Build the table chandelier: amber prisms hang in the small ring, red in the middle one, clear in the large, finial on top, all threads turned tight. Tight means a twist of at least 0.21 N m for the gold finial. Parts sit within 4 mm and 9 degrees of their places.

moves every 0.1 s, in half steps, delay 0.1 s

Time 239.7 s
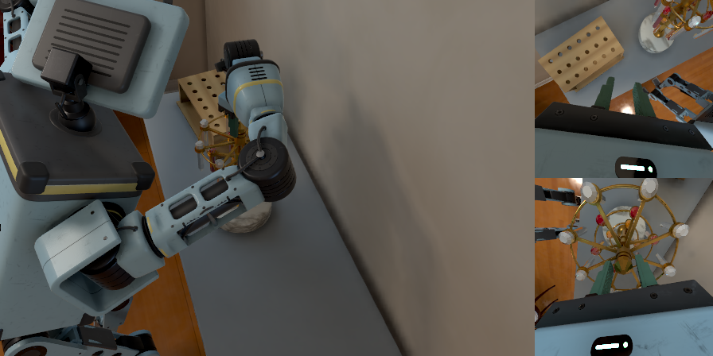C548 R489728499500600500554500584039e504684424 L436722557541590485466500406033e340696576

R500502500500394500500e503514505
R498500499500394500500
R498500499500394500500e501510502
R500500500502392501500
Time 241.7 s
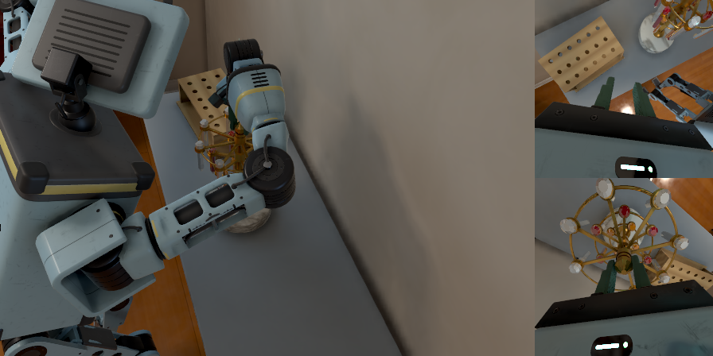C548 R489728499500600500416500554028e506692426 L436722557541590485466500406033e340696576

R500500500499602498500e496484499
R500500500498604499500
R500500500498602499500e495480496
R500500500498602499500
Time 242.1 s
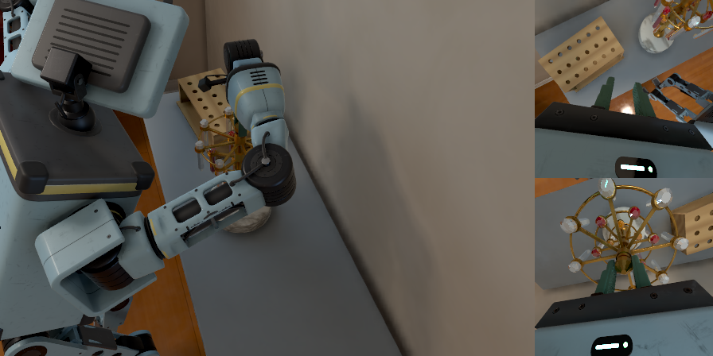C548 R489728499500600500468500595028e505689425 L436722556541590485466500406033e340696576

R500500500498602499500
R500502500498602499500e496486501
R500502500498602499500
R500502500498602499500e494482498
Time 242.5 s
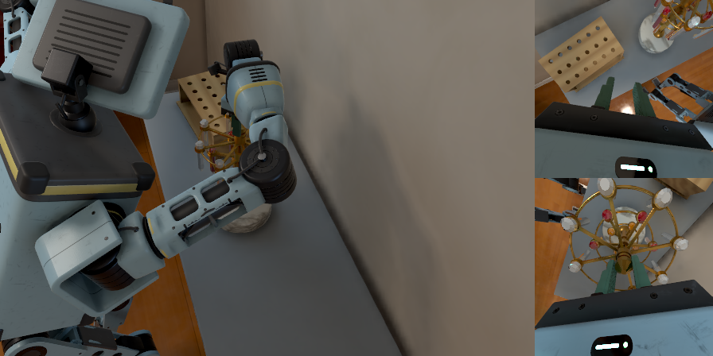C548 R489728499500600501553499585028e504686424 L436722556541590485466500406033e340696576

R500502500498602499500
R500502500498604499500e492480500
R500502500498602501500
R500502500498602501500e492482500
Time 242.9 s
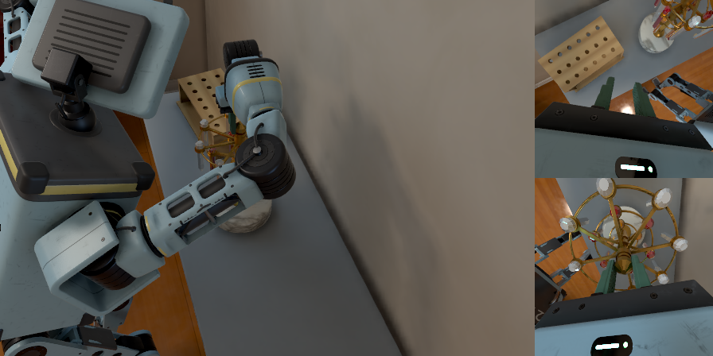C548 R489728499500600501597500523028e503681424 L436722557541590485466500406033e340696576

R500502500498602499500
R500502500498602499500
R500502500498602499500e490478497
R500502500500602500500
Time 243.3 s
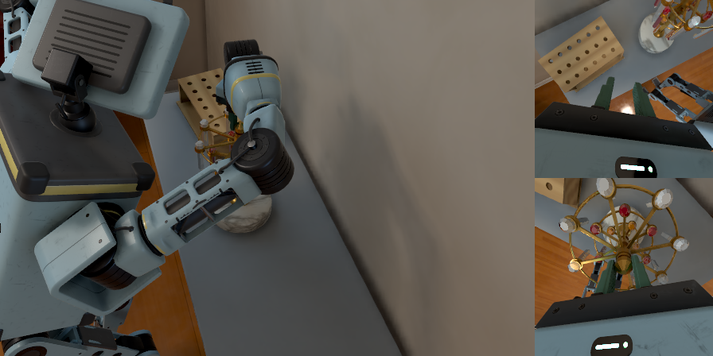C548 R489728499500600500585500447028e502678423 L436722557541590485466500406033e340696576

R500502500498600499500e488476499
R500502500498602499500
R500502500499602498500
R500502500499602498500e484474499
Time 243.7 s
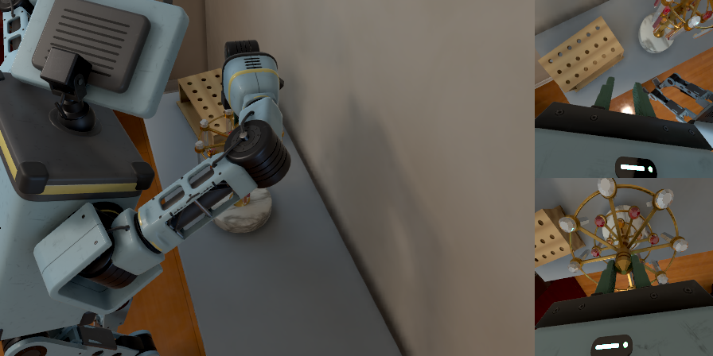C548 R489728499499600500533500406028e499673423 L436722556541590485466500406033e340696576

R500502500498602499500
R500502500498602499500e481474501
R500502500498602499500
R500502500498604499500
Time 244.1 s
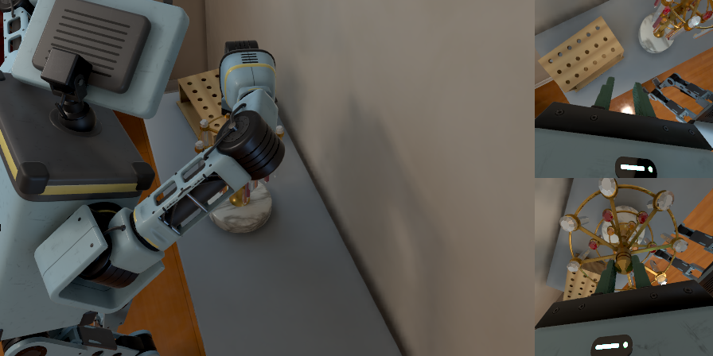C548 R489729499500600500450500414028e496667423 L436722557541590485466500406033e340696576

R502502499500598500500e479472502
R502502499500562500500
R500500500500524500500
hold
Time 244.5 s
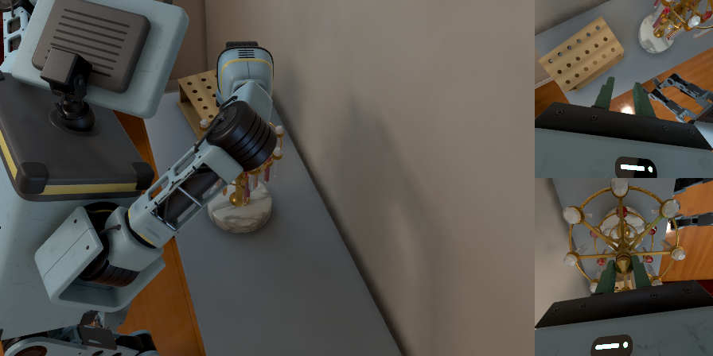C548 R489729499500600500411500453028e492662423 L436722556541590485466500406033e340696576

hold
R500500500500524500490
R500500500498542499500
R500500500498530499500
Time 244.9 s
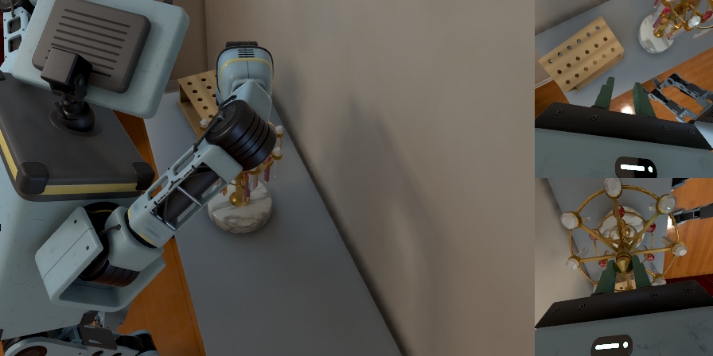C548 R489729499500600500407500464028e491662423 L436722557541590485466500406033e340696576

R502500501500512500500
hold
hold
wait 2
R500500500500502500522
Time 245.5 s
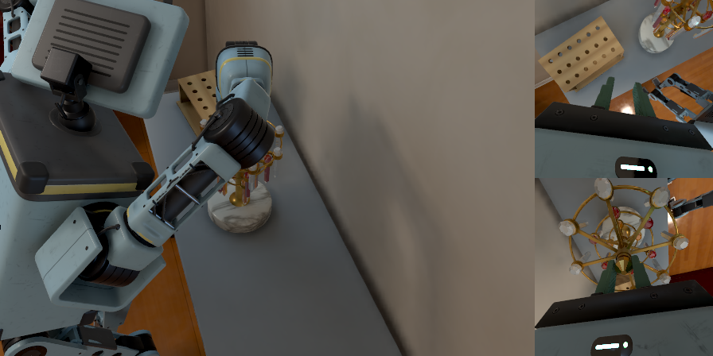C548 R489729499500600500404500472027e491661423 L436722557541590485466500406033e340696576

hold
hold
R500500500500502500500
R500488500
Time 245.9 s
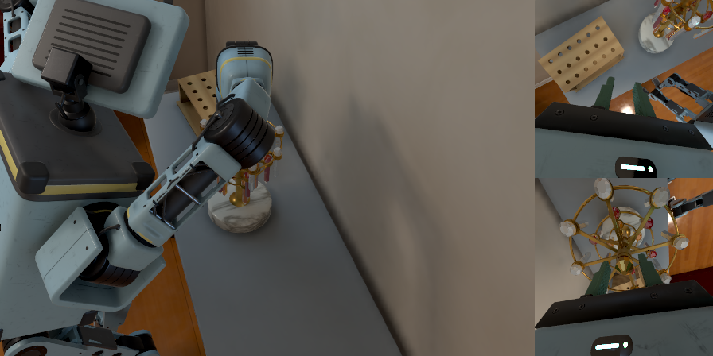C548 R489729499500600500404500473049e491661423 L436722557541590485466500406033e340696576

R500466500
R498446493
R494436484
R492442464
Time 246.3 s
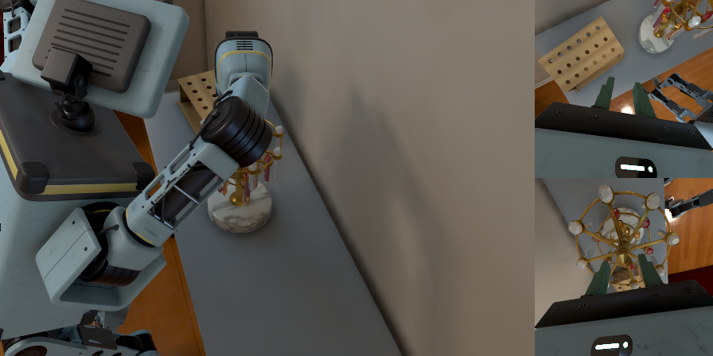C548 R489720498500600500404500473049e490659422 L436722557541590485466500406033e340696576

R485464437
R481482430e515488434
R486492442e509492447
R492496464e499490466
